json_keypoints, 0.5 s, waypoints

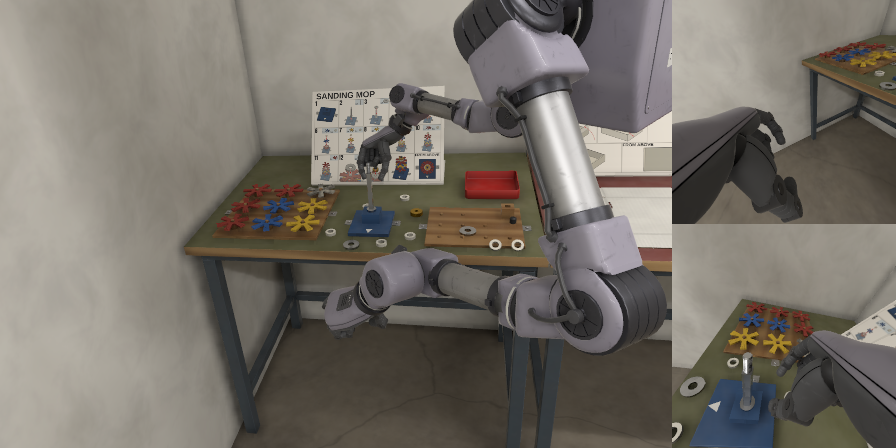R 648 -99 904, -15 33 -93, 94 33 -4, 18, tips 14 24 124, 23 70 125, 5 43 74, -11 40 66, -27 38 59. L 277 308 841, 17 -36 -92, -86 -51 4, 29, tips 16 -16 109, 24 -77 109, 5 -44 74, -11 -40 66, -27 -38 60. Base. Camera -353 819 1494, 70 -54 -47, -65 -75 -10
{"right": {"points": [665.9, -138.6, 1015.7, 629.8, -105.1, 904.6, 665.7, -92.5, 903.2], "thumb": [14.4, 23.7, 124.5], "index": [22.5, 69.9, 125.5], "middle": [5.0, 43.4, 73.9], "ring": [-11.3, 40.0, 65.7], "little": [-27.0, 37.6, 59.4]}, "left": {"points": [255.9, 352.0, 951.0, 255.4, 295.8, 842.2, 297.7, 320.6, 840.3], "thumb": [15.7, -16.0, 108.6], "index": [23.6, -76.6, 109.4], "middle": [5.0, -43.6, 74.4], "ring": [-11.3, -40.1, 66.4], "little": [-27.0, -37.6, 59.8]}, "base": [0.0, 0.0, 0.000]}

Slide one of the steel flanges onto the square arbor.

{"right": {"points": [665.9, -138.7, 1015.7, 630.0, -105.0, 904.6, 665.5, -92.6, 903.3], "thumb": [14.5, 23.9, 124.4], "index": [22.6, 70.3, 125.3], "middle": [5.0, 43.4, 73.2], "ring": [-11.4, 40.0, 65.8], "little": [-27.4, 37.9, 59.7]}, "left": {"points": [256.1, 352.4, 950.8, 255.5, 296.1, 841.9, 297.9, 321.0, 840.0], "thumb": [15.7, -16.0, 108.5], "index": [23.4, -76.7, 109.3], "middle": [5.0, -43.6, 74.7], "ring": [-11.4, -39.6, 66.0], "little": [-26.9, -38.0, 59.6]}, "base": [18.2, 13.1, -0.107]}
